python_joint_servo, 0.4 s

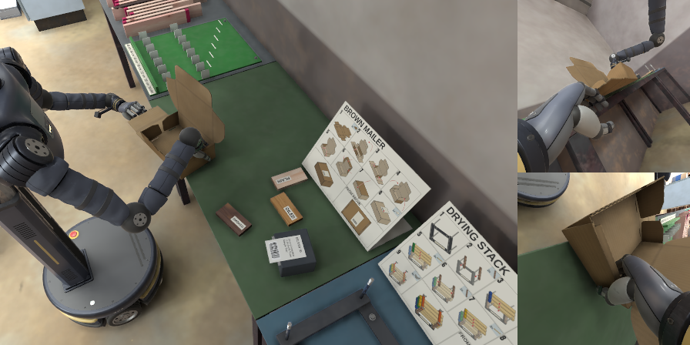R joints 34 24 -35 92 51 -79 -89, 575 -131 824, 56 -13 -82, -31 88 -35, 4, tips 17 42 123, 20 62 124, 4 59 124, -13 59 122, -27 61 109. L joints -2 33 -6 62 140 -83 -120, 411 257 752, 35 -80 -50, -20 45 -87, 32, tips 15 -24 125, 21 -70 126, 4 -70 125, -12 -71 122, -27 -73 109. Torso joints 698. Base. Camera 301 -1047 1933, 29 54 -79, 88 -48 0
right.servo_j([0.593, 0.423, -0.614, 1.598, 0.893, -1.378, -1.556])
right.gripper.move(0.004)
right.move_thumb(0.017, 0.042, 0.123)
right.move_index(0.020, 0.062, 0.124)
right.move_middle(0.004, 0.059, 0.124)
right.move_ring(-0.013, 0.059, 0.122)
right.move_little(-0.027, 0.061, 0.109)
left.servo_j([-0.034, 0.570, -0.111, 1.082, 2.437, -1.445, -2.096])
left.gripper.move(0.032)
left.move_thumb(0.015, -0.024, 0.125)
left.move_index(0.021, -0.070, 0.126)
left.move_middle(0.004, -0.070, 0.125)
left.move_ring(-0.012, -0.071, 0.122)
left.move_little(-0.027, -0.073, 0.109)
torso.move(0.698)
base.move(0.000, 0.000, 0.000)

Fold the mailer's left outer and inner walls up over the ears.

right.servo_j([0.591, 0.416, -0.623, 1.576, 0.880, -1.370, -1.557])
right.gripper.move(0.000)
right.move_thumb(0.022, 0.078, 0.099)
right.move_index(0.020, 0.043, 0.117)
right.move_middle(0.005, 0.049, 0.120)
left.servo_j([-0.106, 0.617, -0.077, 1.359, 2.423, -1.278, -1.940])
left.gripper.move(0.031)
left.move_index(0.021, -0.070, 0.125)
left.move_middle(0.004, -0.071, 0.125)
torso.move(0.697)
